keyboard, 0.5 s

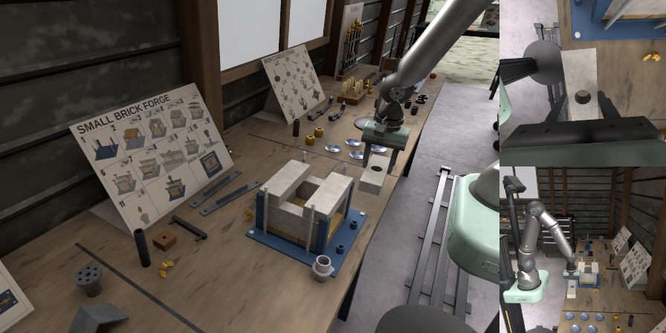R 364 459 761, 0 100 1, -87 0 50, 56. Base. Camera 556, 0 52 86, 100 0 0

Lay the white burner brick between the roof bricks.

> a20 r96 s12 j1 x10
